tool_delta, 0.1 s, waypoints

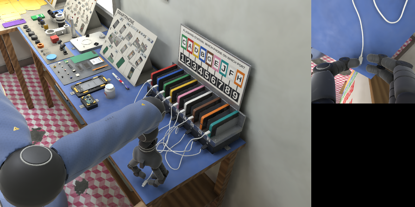R -17 974 667, 1 100 -3, 91 -2 -41, 16, tips 0 -20 158, 15 18 160, -15 19 160. Base. Camera 1001, 1 66 75, 100 -1 0

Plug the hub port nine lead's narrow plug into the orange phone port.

R500493516500500494499t500500500i500501499m500500500 B500500500
